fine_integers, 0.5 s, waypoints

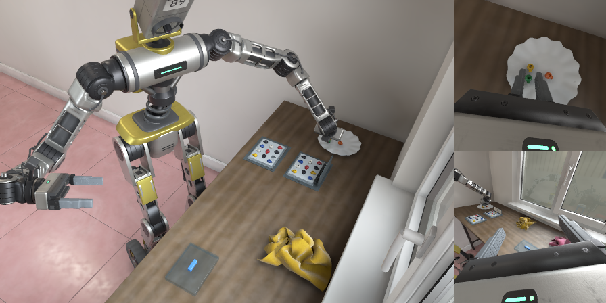R 355 -376 1095, 54 84 -7, 80 -48 36, 110. L 329 646 789, -28 63 -73, 91 40 0, 21. Base. Camera 1053 -510 1821, -58 47 -67, 60 80 4
35501,-37616,109475,-15737,-12814,-17968,11000,32852,64617,78852,-13420,-20598,-5293,2109,0,0,0

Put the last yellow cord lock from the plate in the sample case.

35496,-37602,109447,-15737,-12812,-17968,11000,31569,67417,77522,-13410,-20606,-5294,2109,-26,6,-1
